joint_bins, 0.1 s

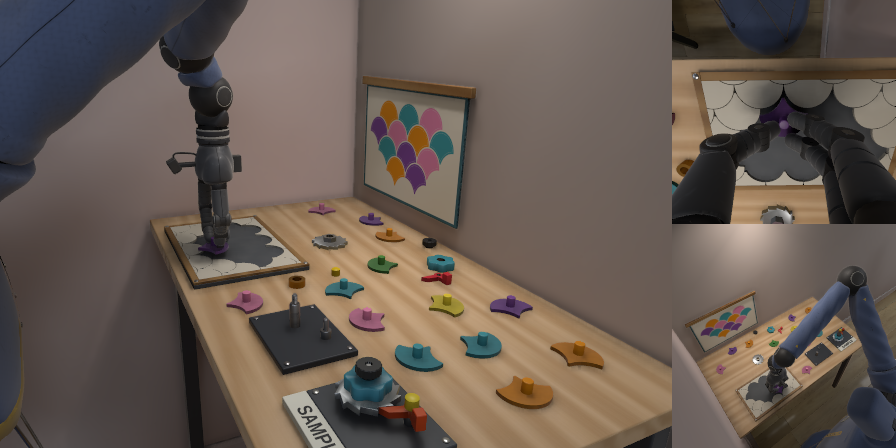R joints 134 14 -112 126 -56 28 122, 525 64 50, 0 0 -100, 16 99 0, 7, tips 0 -16 176, 15 14 178, -15 12 177. Torso joints 412. Base. Camera 224 -878 395, 49 81 -32, 86 -51 2

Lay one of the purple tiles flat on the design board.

127 128 128 128 128 127 132 0 128 129 128 128 128 128 128 128 128 128 128 128 128
